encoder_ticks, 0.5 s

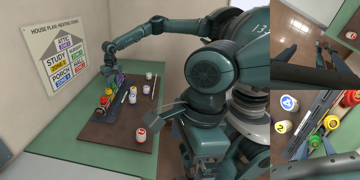R joints 89 38 -108 68 -83 73 86, 567 -279 104, 0 0 -100, 83 56 0, 45. L joints -32 130 28 123 -67 64 -132, 370 270 236, 0 0 -100, 0 -100 0, 110. Torso joints 490. Base. Camera 488 437 520, -6 -84 -54, -100 7 0
3066,2475,822,2821,1098,2882,3023,45,1679,3523,2364,3452,1289,2776,551,110,490,0,0,2048

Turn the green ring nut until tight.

3054,2478,841,2823,1083,2887,2309,45,1677,3523,2363,3452,1287,2773,552,110,491,0,0,2048
